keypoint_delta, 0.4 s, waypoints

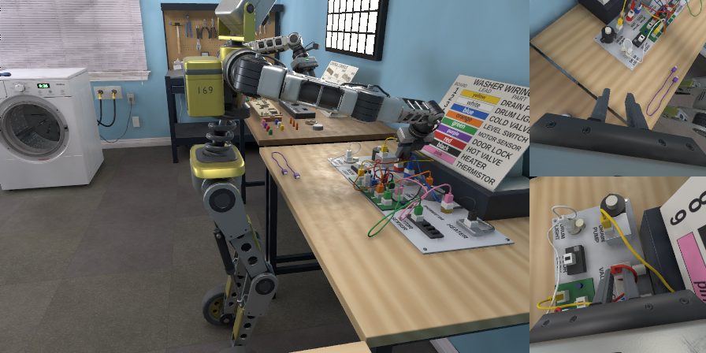R 483 422 1221, -11 82 56, 98 0 19, 17. L 206 243 1596, 36 81 -45, -78 0 -62, 28. Base. Camera 515, 0 39 92, 100 0 0

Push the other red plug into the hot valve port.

R499511502517502500483502494 L499501500 B500500500
